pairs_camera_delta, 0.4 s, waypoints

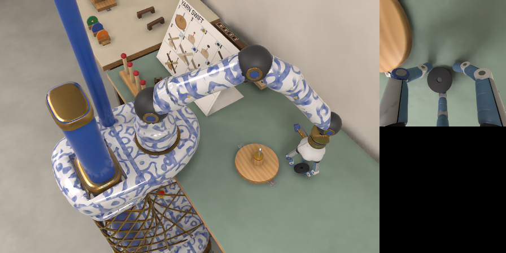R 404 137 1231, -6 58 81, 100 10 1, 47, tips 0 -32 147, 27 16 146, -27 16 147. Base. Camera 1103, -2 -59 -81

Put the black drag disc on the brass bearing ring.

position x=+0 y=+0 z=+0 rotation rx=-0.3 ry=+3.3 rz=-2.4 grip=+13 thumb thumb_x=+0 thumb_y=-7 thumb_z=+0 index index_x=+6 index_y=+3 index_z=+0 middle middle_x=-5 middle_y=+4 middle_z=+0 | base forward=+0 left=+0 turn_left=+0.0
